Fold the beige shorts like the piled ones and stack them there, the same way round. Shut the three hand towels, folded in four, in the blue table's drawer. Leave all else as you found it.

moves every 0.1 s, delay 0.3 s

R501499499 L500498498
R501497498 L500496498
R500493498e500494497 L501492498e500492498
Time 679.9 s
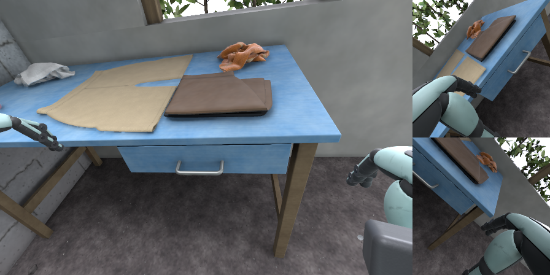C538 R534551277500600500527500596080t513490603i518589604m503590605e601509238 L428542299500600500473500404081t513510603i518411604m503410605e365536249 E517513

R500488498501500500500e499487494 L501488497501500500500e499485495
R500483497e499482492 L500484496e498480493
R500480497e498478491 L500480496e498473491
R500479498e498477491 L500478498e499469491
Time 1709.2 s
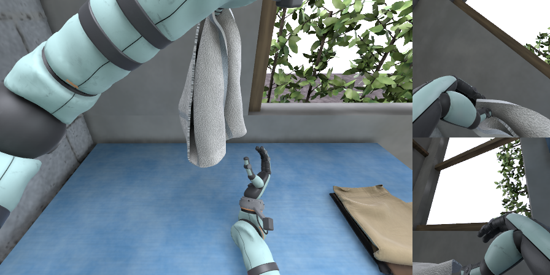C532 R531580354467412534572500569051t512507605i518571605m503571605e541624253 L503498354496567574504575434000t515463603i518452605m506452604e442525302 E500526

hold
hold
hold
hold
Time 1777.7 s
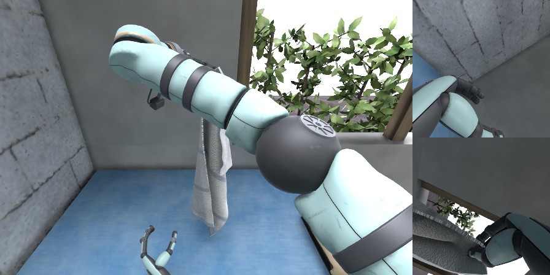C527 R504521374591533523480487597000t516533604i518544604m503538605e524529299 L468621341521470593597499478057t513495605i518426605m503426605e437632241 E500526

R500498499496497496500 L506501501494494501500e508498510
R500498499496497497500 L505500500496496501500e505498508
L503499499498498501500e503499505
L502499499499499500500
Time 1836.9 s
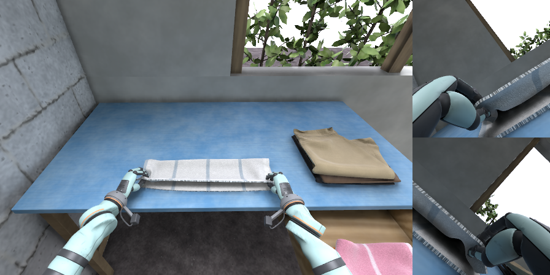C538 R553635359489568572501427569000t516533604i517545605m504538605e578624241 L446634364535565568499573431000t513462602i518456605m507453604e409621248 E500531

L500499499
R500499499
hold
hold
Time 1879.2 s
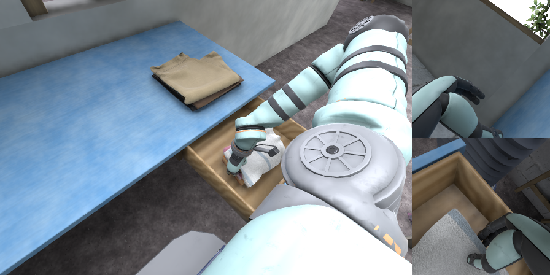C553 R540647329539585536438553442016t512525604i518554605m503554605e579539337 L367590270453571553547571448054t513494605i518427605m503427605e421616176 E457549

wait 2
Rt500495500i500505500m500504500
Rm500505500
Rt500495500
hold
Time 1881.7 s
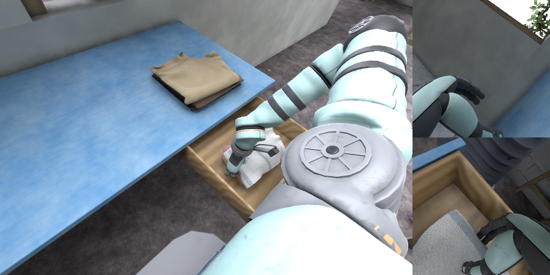C553 R540647330539585536438553442041t513513604i518566605m503566605e579539337 L367590270453571553547571448054t513494605i518427605m503427605e421616176 E457549

R495495494500500501500
R495494494
R495492494
R495491494499500501500
R497490495498500502500
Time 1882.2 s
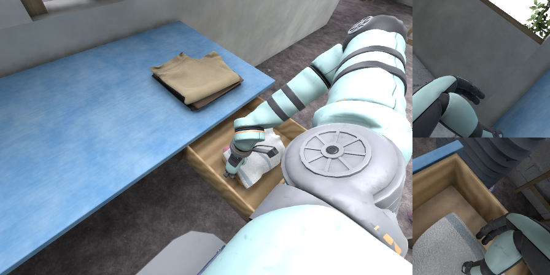C553 R538646328538585536438552442041t513513604i518566605m503566605e579539337 L367590270453571553547571448054t513494605i518427605m503427605e421616176 E457549

R497488496498500502500
R497486497497500503500
R498485498496500504500
R498483498496500504500
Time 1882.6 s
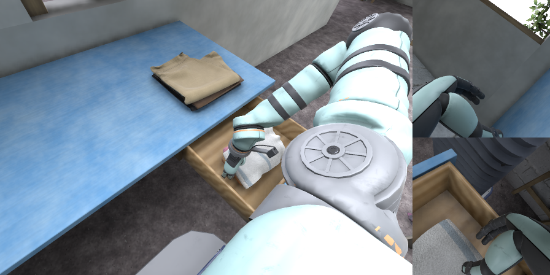C553 R536642326537587534436550441041t513513604i518566605m503566605e580537336 L367590270453571553547571448054t513494605i518427605m503427605e421616176 E457549

R498480499497500504500
R499479500497501504500
R500478500496501504500
R500476502495502505500
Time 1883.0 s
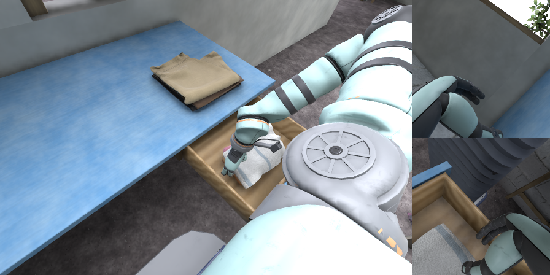C553 R535635325532590530434543439041t513513604i518566605m503566605e585532331 L367590270453571553547571448054t513494605i518427605m503427605e421616176 E457549

R499473504494503506500
R499471505494503506500
R499469506495503506500
R500467507495503506500
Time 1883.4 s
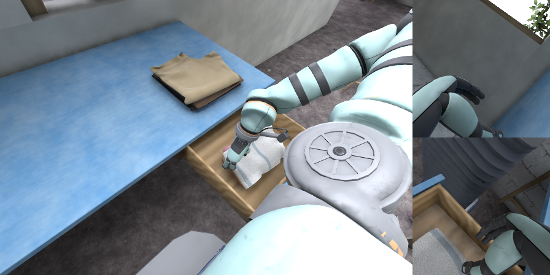C553 R534626326525594523429534438041t513513604i518566605m503566605e591526324 L367590270453571553547571448054t513494605i518427605m503427605e421616176 E457549

R500467507495503506500
R500473506496502504500e510499486
R500482504497501502500
R500490502498501501500
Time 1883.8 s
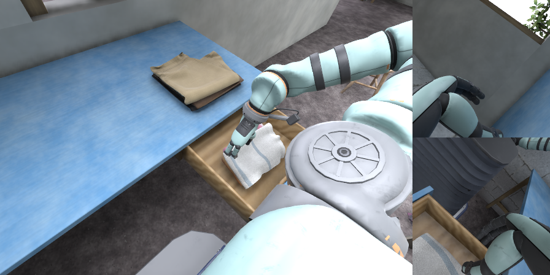C553 R534612329517597515424522439041t513513604i518566605m503566605e597522314 L367590270453571553547571448054t513494605i518427605m503427605e421616176 E457549

hold
hold
hold
R506499502500501501500
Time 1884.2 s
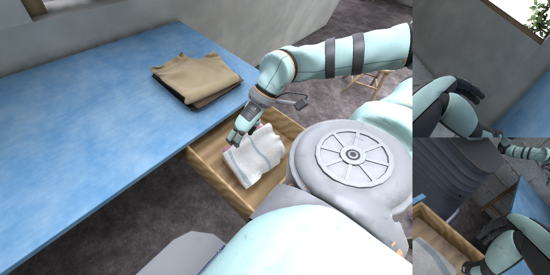C553 R533606331514599511422517440041t513513604i518566605m503566605e599522312 L367590270453571553547571448054t513494605i518427605m503427605e420616176 E457549

R513500507500502501500
R520500512499503501500
R524500516498504502500
R526500517499504503500
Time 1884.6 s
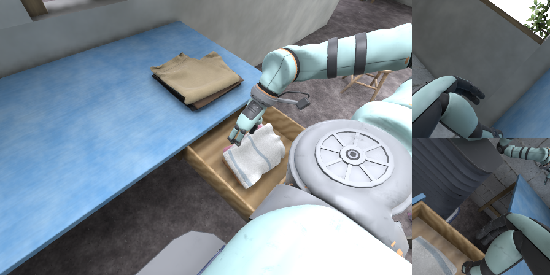C553 R536606332513599510421516441041t513513604i518566605m503566605e600522310 L367590270453571553547571448054t513494605i518427605m503427605e421616176 E457549

R527500517499504502500
R527500517499504502500e504503495
R526500517499504502500e504504496
R526500517499504502500
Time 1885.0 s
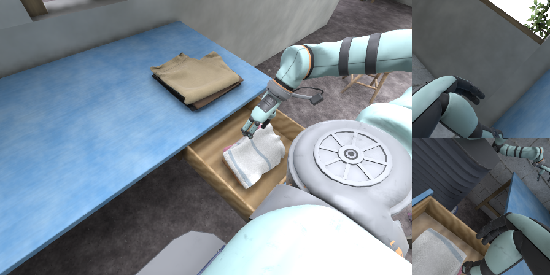C553 R547607340509599507417512445041t513513604i518566605m503566605e601521306 L367590270453571553547571448054t513494605i518427605m503427605e420616176 E457549

R526500517499504502500
R526499518499505502500
R526500517499505502500
R526500517499504502500
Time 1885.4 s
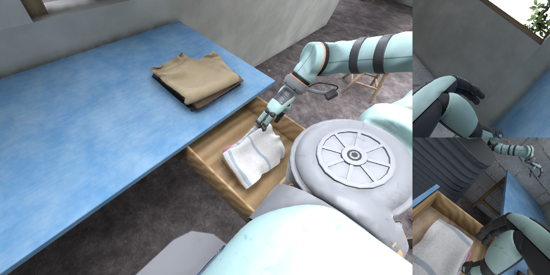C553 R559607348506600504413507450041t513513604i518566605m503566605e602522306 L367591270453571553547571448054t513494605i518427605m503427605e420616176 E457549

R526500517499504501500
R526500517499504501500
R524500516499504502500
R519499512500503501500
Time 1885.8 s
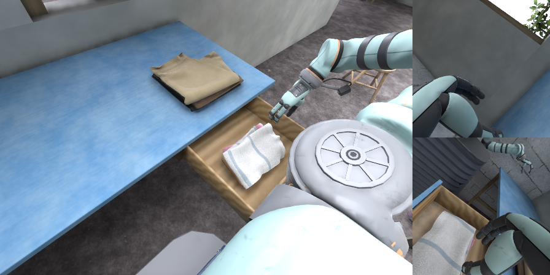C553 R571608356502600501410503456041t513513604i518566605m503566605e601523309 L367591270453571553547571448054t513494605i518427605m503427605e420616176 E457549

R512499507500502500500
R506498503500501500500
R502498500
hold
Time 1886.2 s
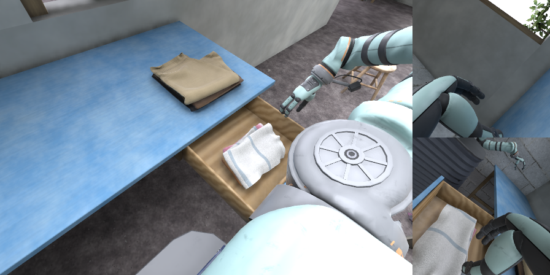C553 R579609361500600500408500461041t513513604i518566605m503566605e598524313 L367591270453571553547571447054t513494605i518427605m503427605e420616176 E457549

hold
R490502493500502500500e504502495
R479507487500504500500m500499500
R469512482500505500500t500501500
R463516479500507500500i500499500
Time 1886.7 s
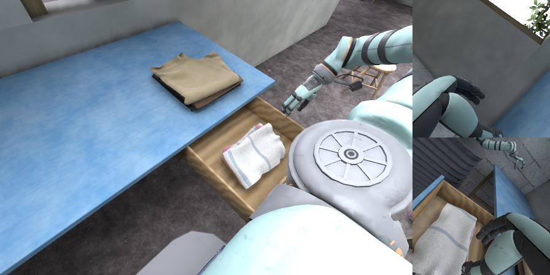C553 R579609361500600500408500461041t513513604i518566605m503566605e599525313 L367591270453571553547571447054t513494605i518427605m503427605e420616176 E457549

R462518479501507500500
R463518480501507501500
R467519482500508501500m500499500e493498510
R470519484500508501500e490498514
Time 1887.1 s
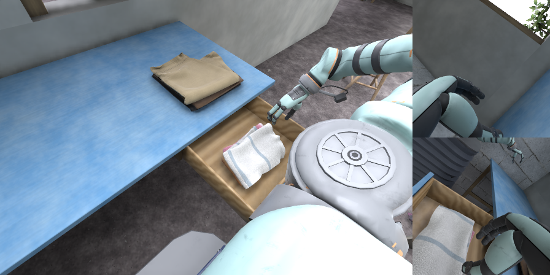C553 R565616354501600500405501470040t513513604i518565605m503566605e600524311 L367591270453571553547571448054t513494605i518427605m503427605e420616176 E457549

R474519486500507500500t500501500
R477520489500507500500
R480520491
R482521492
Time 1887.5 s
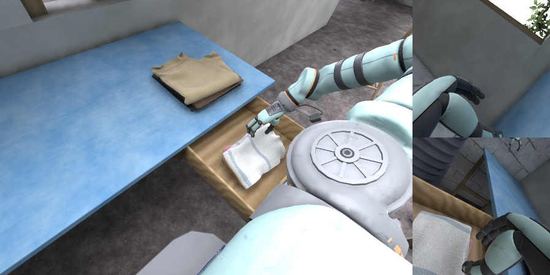C553 R550625347500600500402500481039t513513604i518565605m503565605e596525317 L367591270453571553547571447054t513494605i518427605m503427605e420616176 E457549

R484521493
R488521495500501500500
R493519497
R497516497
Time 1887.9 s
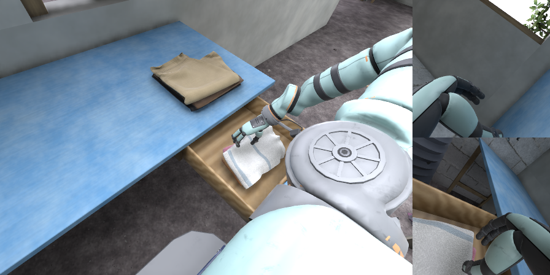C553 R541635344500600499401500486038t513514604i518565605m503565605e590529326 L367591270453571553547571448054t513494605i518427605m503427605e420616176 E457549

R500515498
R500514499
R500513499
R500511499501500500500
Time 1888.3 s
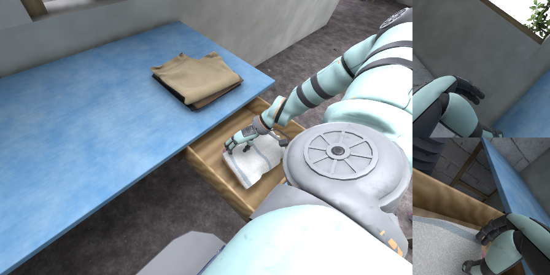C553 R539643343500600499401500487038t513514604i518565605m503565605e586533331 L367591270453571553547571447054t513494605i518427605m503427605e421616176 E457549

R500508499
R500504499
hold
R500499499
